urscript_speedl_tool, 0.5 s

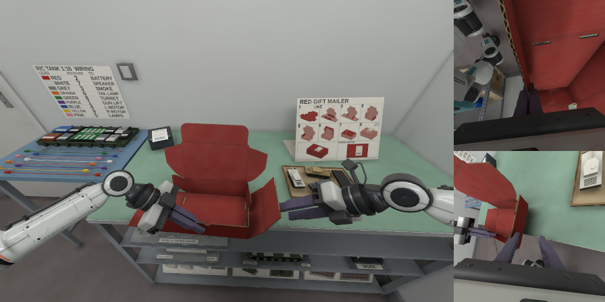R 177 440 270, -61 74 29, 77 64 -1, 54. L -80 484 246, 71 70 -7, 9 1 100, 3. Base. Head 2 38. Camera 532, 0 61 79, 100 0 0

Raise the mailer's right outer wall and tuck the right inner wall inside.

speedl(in_tool([0.123, -0.069, 0.014, -0.33, 0.07, -0.15]), a=5) # right
rq_move(108) # right
speedl(in_tool([-0.032, 0.040, 0.032, -0.05, 0.01, -0.05]), a=5) # left
rq_move(255) # left
set_base([0.000, 0.000, 0.000])
set_head([0.00, 0.00])
